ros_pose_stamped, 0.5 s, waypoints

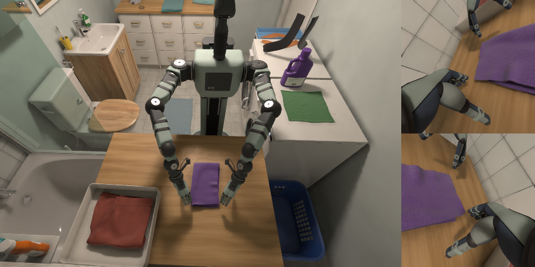R 669 -165 881, -4 -3 -100, 86 51 -5, 81, tips 13 -10 103, 18 89 104, 3 90 106, -11 90 102. L 668 46 880, -2 1 -100, -83 55 3, 81, tips 12 11 103, 17 -88 105, 4 -89 106, -11 -90 102. Base. Camera 974 -80 1821, -58 -1 -81, -2 100 0
right_pose: {position: {x: 0.6686, y: -0.1646, z: 0.8813}, orientation: {x: -0.493, y: -0.869, z: 0.024, w: 0.010}}
right_gripper: {position: 0.0806}
right_thumb: {thumb_x: 0.0130, thumb_y: -0.0104, thumb_z: 0.1033}
right_index: {index_x: 0.0180, index_y: 0.0886, index_z: 0.1043}
right_middle: {middle_x: 0.0035, middle_y: 0.0895, middle_z: 0.1057}
right_ring: {ring_x: -0.0107, ring_y: 0.0902, ring_z: 0.1019}
left_pose: {position: {x: 0.6682, y: 0.0456, z: 0.8802}, orientation: {x: 0.473, y: -0.881, z: -0.011, w: 0.008}}
left_gripper: {position: 0.0806}
left_thumb: {thumb_x: 0.0124, thumb_y: 0.0108, thumb_z: 0.1031}
left_index: {index_x: 0.0175, index_y: -0.0881, index_z: 0.1046}
left_middle: {middle_x: 0.0036, middle_y: -0.0895, middle_z: 0.1056}
left_ring: {ring_x: -0.0109, ring_y: -0.0905, ring_z: 0.1024}
base: {forward: 0.0000, left: 0.0000, turn_left: 0.000}

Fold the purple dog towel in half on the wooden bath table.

right_pose: {position: {x: 0.6478, y: -0.1990, z: 0.9206}, orientation: {x: -0.494, y: -0.869, z: -0.016, w: -0.011}}
right_thumb: {thumb_x: 0.0132, thumb_y: -0.0099, thumb_z: 0.1034}
right_index: {index_x: 0.0179, index_y: 0.0888, index_z: 0.1043}
right_middle: {middle_x: 0.0035, middle_y: 0.0897, middle_z: 0.1056}
right_ring: {ring_x: -0.0106, ring_y: 0.0901, ring_z: 0.1016}
left_pose: {position: {x: 0.6511, y: 0.0813, z: 0.9207}, orientation: {x: 0.471, y: -0.882, z: 0.024, w: -0.010}}
left_thumb: {thumb_x: 0.0125, thumb_y: 0.0102, thumb_z: 0.1034}
left_index: {index_x: 0.0174, index_y: -0.0896, index_z: 0.1044}
left_middle: {middle_x: 0.0037, middle_y: -0.0897, middle_z: 0.1056}
left_ring: {ring_x: -0.0108, ring_y: -0.0896, ring_z: 0.1025}
base: {forward: -0.0001, left: -0.0001, turn_left: 0.000}
